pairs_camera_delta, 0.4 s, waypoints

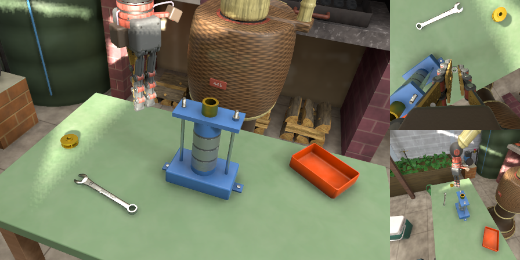R -114 -68 678, -5 78 62, -62 -51 60, 12. Camera 547, 6 -78 -62

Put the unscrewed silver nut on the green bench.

position x=-38 y=+64 z=+67 rotation rx=-0.5 ry=+5.5 rz=+5.0 grip=-3
